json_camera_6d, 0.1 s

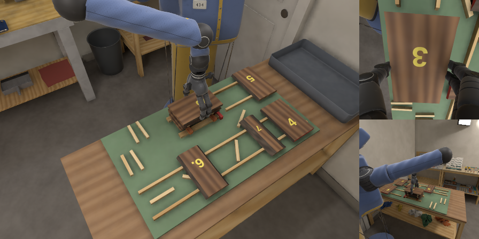R 73 -70 1192, -1 62 79, 54 67 -51, 129, tips 0 -77 178, 15 74 178, -15 74 179. Base. Camera 1032, 1 -60 -80
{"arm": {"position": [0.073, -0.070, 1.192], "rotation": [0.840, -0.422, 0.340, 0.542, 0.665, -0.514], "gripper": 0.129, "thumb": [0.000, -0.077, 0.178], "index": [0.015, 0.074, 0.178], "middle": [-0.015, 0.074, 0.179]}, "base": [0.000, 0.000, 0.000]}

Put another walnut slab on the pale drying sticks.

{"arm": {"position": [0.073, -0.070, 1.191], "rotation": [0.840, -0.422, 0.340, 0.542, 0.665, -0.514], "gripper": 0.114, "thumb": [0.000, -0.056, 0.180], "index": [0.015, 0.055, 0.180], "middle": [-0.015, 0.056, 0.180]}, "base": [0.000, 0.000, 0.000]}
